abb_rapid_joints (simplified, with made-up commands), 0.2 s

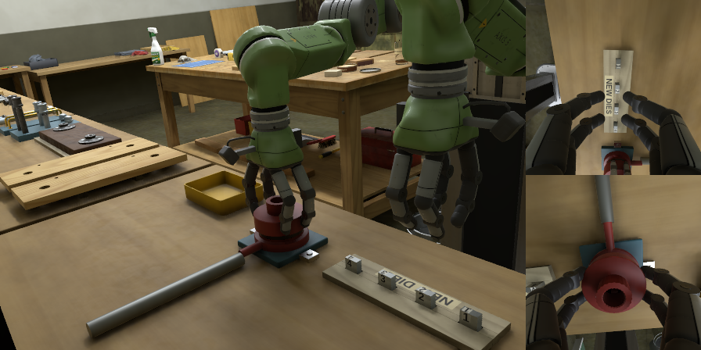R joints -23 1 74 18 143 112 -103, 527 -12 58, 0 0 -100, -2 -100 0, 70, tips 20 -42 146, 18 44 146, -18 44 146, -18 -43 146. L joints 8 -17 76 54 120 148 -64, 488 258 128, 0 0 -100, 100 7 0, 24, tips 18 20 147, 18 -20 147, -18 -20 147, -18 20 146. Torso joints 787. Base. Camera 927 588 389, -50 -80 -34, -82 56 -10
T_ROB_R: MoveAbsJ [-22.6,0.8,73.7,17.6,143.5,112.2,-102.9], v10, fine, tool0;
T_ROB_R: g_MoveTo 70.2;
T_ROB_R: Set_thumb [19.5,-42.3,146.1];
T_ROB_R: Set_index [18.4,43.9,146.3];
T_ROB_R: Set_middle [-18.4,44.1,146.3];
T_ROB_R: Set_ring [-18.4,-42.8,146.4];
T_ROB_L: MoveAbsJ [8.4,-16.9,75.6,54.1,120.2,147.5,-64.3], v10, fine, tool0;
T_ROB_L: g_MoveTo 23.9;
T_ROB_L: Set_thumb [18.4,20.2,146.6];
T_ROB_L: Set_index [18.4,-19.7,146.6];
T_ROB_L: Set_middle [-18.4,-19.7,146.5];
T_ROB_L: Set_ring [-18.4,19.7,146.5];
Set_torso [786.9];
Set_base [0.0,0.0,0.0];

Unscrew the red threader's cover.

T_ROB_R: MoveAbsJ [-22.5,1.0,74.6,17.0,143.1,113.0,-132.8], v20, fine, tool0;
T_ROB_R: g_MoveTo 55.1;
T_ROB_R: Set_thumb [18.5,0.1,132.3];
T_ROB_R: Set_index [18.4,-14.3,122.5];
T_ROB_R: Set_middle [-18.4,-14.2,122.5];
T_ROB_R: Set_ring [-18.4,13.6,123.5];
T_ROB_L: MoveAbsJ [8.4,-17.0,76.7,53.4,119.5,148.4,-65.0], v30, fine, tool0;
T_ROB_L: g_MoveTo 24.0;
T_ROB_L: Set_thumb [18.4,19.6,147.1];
T_ROB_L: Set_index [18.4,-19.8,146.9];
T_ROB_L: Set_middle [-18.4,-19.7,146.6];
T_ROB_L: Set_ring [-18.4,19.7,146.6];
Set_torso [781.9];
Set_base [-0.1,0.0,0.0];
